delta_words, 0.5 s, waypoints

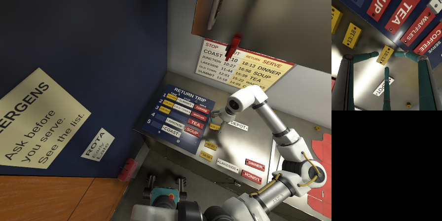R 310 785 296, 0 100 0, 34 0 94, 56, tips 0 -35 199, 30 18 199, -29 17 199. Base. Camera 820, 0 89 45, 100 1 0

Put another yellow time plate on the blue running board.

R down 23 close 1t500500500i500500500m500500500 B500500500
